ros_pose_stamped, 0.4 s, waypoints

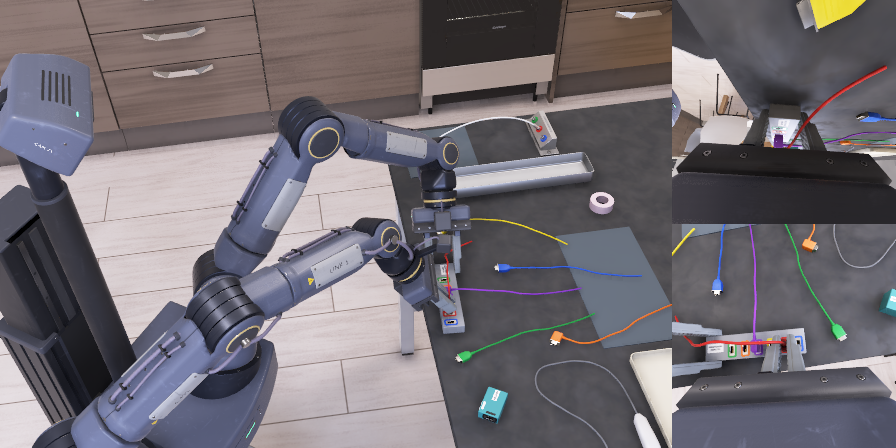R 435 381 50, 50 29 -82, 50 -87 0, 8. L 383 485 20, 32 -56 -76, 86 50 0, 40. Camera 790 -529 1204, -39 61 -69, 88 48 -7
right_pose: {position: {x: 0.4355, y: 0.3808, z: 0.0501}, orientation: {x: -0.922, y: -0.245, z: -0.290, w: 0.078}}
right_gripper: {position: 0.0075}
left_pose: {position: {x: 0.3825, y: 0.4854, z: 0.0196}, orientation: {x: 0.468, y: 0.815, z: -0.171, w: 0.297}}
left_gripper: {position: 0.0396}

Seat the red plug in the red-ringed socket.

right_pose: {position: {x: 0.4378, y: 0.3821, z: 0.0457}, orientation: {x: -0.922, y: -0.245, z: -0.289, w: 0.077}}
right_gripper: {position: 0.0005}
left_pose: {position: {x: 0.3824, y: 0.4855, z: 0.0196}, orientation: {x: 0.468, y: 0.815, z: -0.171, w: 0.296}}
left_gripper: {position: 0.0298}
